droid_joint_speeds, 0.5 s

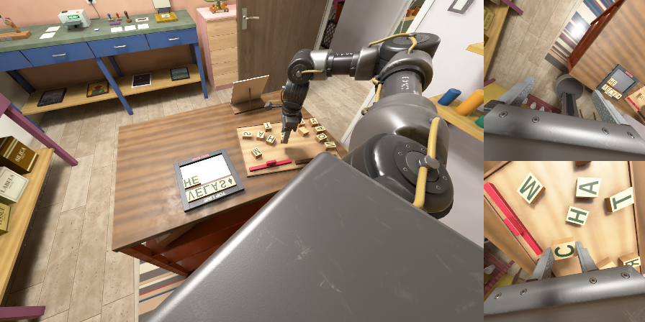R joints 104 79 -119 104 -75 -1 -111, 372 -559 952, 1 0 -100, 71 -70 0, 42. L joints 137 6 -143 62 -79 62 128, 583 237 1314, 1 0 -100, 0 -100 0, 110. Torso joints 799. Base. Head -43 53. Camera 87 -51 1491, 45 -41 -79, -68 -73 -1

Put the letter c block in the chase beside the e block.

[-0.15, -0.29, 0.13, 0.26, 0.01, -0.07, 1.69, 0.69, 0.00, 0.00, 0.01, 0.01, 0.00, 0.00, 0.00, 0.00, 0.000, 0.000, 0.000, 0.000, 0.00, 0.00]
